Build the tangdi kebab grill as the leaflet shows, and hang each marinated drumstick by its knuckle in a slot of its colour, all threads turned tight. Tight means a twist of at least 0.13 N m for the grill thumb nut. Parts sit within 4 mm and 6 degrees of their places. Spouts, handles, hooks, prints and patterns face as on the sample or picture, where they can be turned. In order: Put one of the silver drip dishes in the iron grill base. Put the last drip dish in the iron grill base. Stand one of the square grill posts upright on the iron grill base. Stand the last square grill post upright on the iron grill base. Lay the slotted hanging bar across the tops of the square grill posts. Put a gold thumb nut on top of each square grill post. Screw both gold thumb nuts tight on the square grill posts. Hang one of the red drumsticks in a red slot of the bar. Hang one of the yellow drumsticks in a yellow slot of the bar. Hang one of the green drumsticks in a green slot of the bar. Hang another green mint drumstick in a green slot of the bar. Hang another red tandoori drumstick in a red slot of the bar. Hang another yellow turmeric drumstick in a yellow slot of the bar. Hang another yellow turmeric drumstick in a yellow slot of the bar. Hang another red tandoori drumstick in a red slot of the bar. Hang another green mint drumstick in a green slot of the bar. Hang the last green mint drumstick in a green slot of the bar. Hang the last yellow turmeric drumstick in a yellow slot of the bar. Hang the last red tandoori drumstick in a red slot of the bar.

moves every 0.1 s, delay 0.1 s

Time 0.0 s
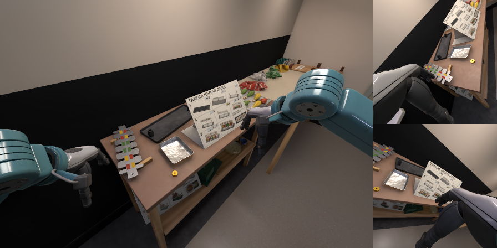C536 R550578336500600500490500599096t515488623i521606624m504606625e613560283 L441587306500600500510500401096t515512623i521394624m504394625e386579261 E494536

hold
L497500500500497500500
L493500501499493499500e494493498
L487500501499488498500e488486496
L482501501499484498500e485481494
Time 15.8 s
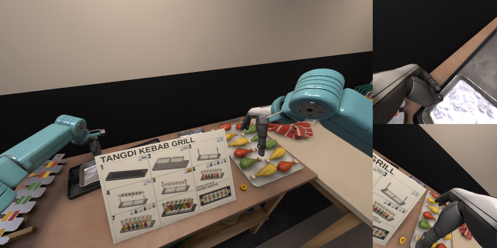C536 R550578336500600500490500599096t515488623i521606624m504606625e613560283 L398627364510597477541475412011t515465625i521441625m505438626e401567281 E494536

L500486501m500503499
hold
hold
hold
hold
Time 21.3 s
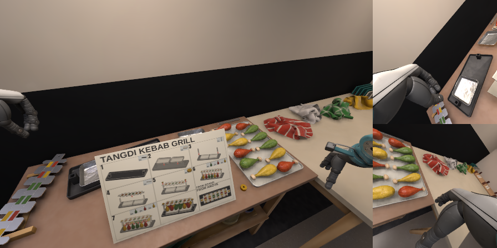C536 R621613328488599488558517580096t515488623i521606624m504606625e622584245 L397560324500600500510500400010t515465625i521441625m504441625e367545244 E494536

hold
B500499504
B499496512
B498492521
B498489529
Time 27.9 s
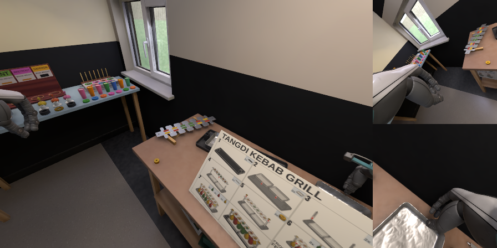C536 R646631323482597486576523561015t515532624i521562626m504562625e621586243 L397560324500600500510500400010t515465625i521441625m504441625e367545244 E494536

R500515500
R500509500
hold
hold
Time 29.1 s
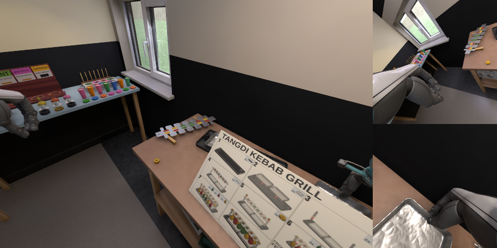C536 R646635323483598486576522561000t515538625i521552626m504553626e620588243 L397560324500600500510500400010t515465625i521441625m504441625e367545244 E494536

R500476500t501509496i499495497m500499498
R500470500t501512495m500498498
R500473500t502512496i500499499
R500483500t502511497i500499499
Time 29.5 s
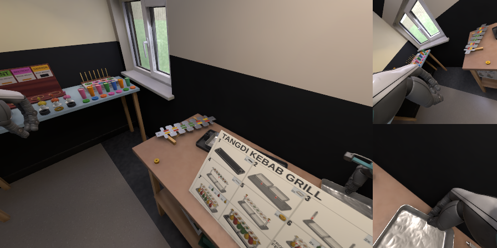C536 R646625323483598486576522561000t514537624i521549625m504554625e622584243 L397560324500600500510500400010t515465625i521441625m504441625e367545244 E494536

Ri500499499
hold
R500500500
hold
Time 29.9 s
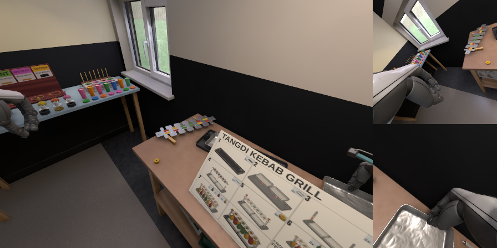C536 R646623323483598486576522561000t514538625i521549625m504554625e622584244 L397560324500600500510500400010t515465625i521441625m504441625e367545244 E494536

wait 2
R500498500 L500498500
R500494500e500494501 L500494499e501498501
R500487500e498489501 L500487499e502494502
R500481500e497484501 L500481499e503487501
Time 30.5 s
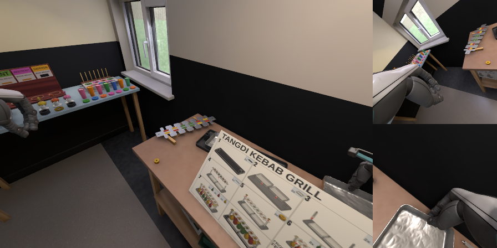C537 R646622324483598486576522561000t514538625i521549625m504554625e622584244 L396560325500600500510500400010t515465625i521441625m504441625e368546245 E494536

R500477499e497482502 L500476500e503484502
R500473500e498480502 L500472500e504483504
R500475500e498480502 L500475500e504483504
R500478500e498480501 L500478500e503483501
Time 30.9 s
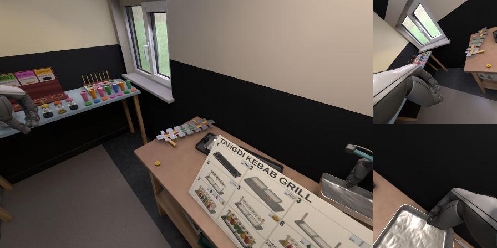C536 R646621326483598486576522561000t514538625i521549625m504554625e621584248 L396558327500600500510500400010t515465625i521441625m504441625e369547249 E494536

R500479500e498480501 L500479500e503482500
R500479500t503511496i500499499e498480501 L500479500e503482500
R500479500e498480501 L500479500e503482500
R500478500e498480501 L500479501e503482501
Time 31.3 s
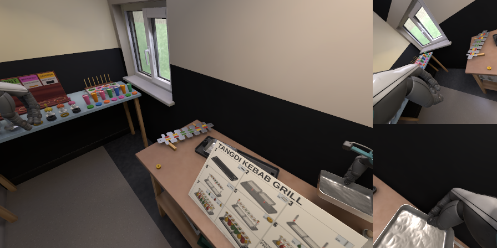C536 R646621328483598486576522561000t515538624i521550625m504554625e620584251 L396558330500600500510500400010t515465625i521441625m504441625e370548252 E494536

R500480500e498480501 L500480501e502482500
R500479500e498480501 L500479500e502481500
R500479500e498480501 L500479500e502482500
R500479500e498480501 L500479500e503482501
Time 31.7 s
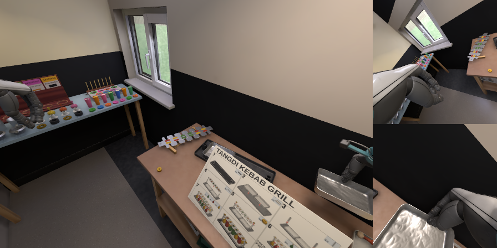C536 R646621330483598486576522561000t515538624i521550625m504554625e619585253 L396558332500600500510500400010t515465625i521441625m504441625e371549254 E494536

R500480500e498480501 L500480500e503483501
R500479500e498480501 L500479501e503482501
R500480500e497480501 L500480501e503483501
R500484500e496481501 L500484500e502484499
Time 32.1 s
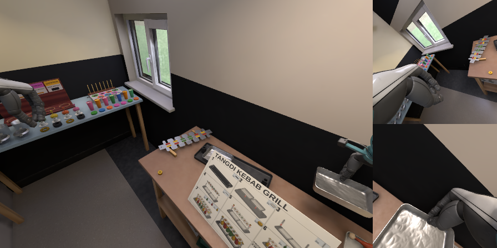C536 R645622332483598486576522561000t515538624i521550625m504554625e618586255 L396559334500600500510500400010t515465625i521441625m504441625e372551256 E494536

R500489500e496487501 L500490500e502489499
Le502498501
hold
R500500501
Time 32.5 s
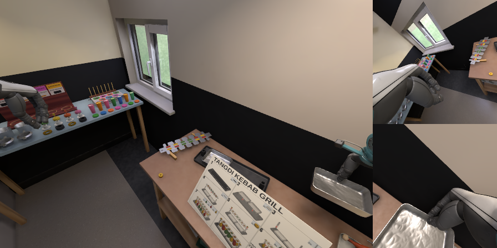C536 R645624333483598486576522561000t515538624i521550625m504554625e616588256 L396561335500600500510500400010t515465625i521441625m504441625e372555257 E494536

hold
hold
L500499500
B503503502
